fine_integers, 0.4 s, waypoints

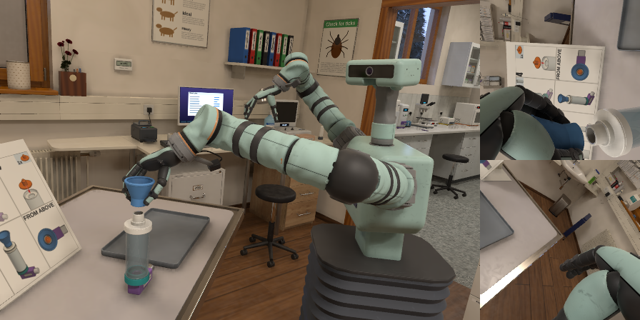R 381 -138 321, 0 0 -100, 100 0 0, 81, tips 13 -10 103, 18 89 104, 3 90 105. L 598 415 208, 21 56 -80, -94 34 -1, 24, tips 13 -20 104, 18 -58 105, 4 -57 105. Base. Camera 364 1076 471, 6 -97 -24, -99 -8 9
38115,-13808,32149,-22173,-22196,-11,8060,1260,-1034,10330,1784,8898,10428,338,8962,10529,59768,41523,20800,-14789,20961,4839,2447,1317,-2008,10390,1816,-5759,10510,376,-5672,10465,0,0,0

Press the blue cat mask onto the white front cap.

38126,-13782,32143,-22168,-22191,-16,8060,1258,-1031,10331,1785,8896,10429,337,8960,10529,59766,41678,18698,-14966,21207,4628,938,1495,-3681,9894,1733,-4428,10120,397,-5188,10291,1,1,1
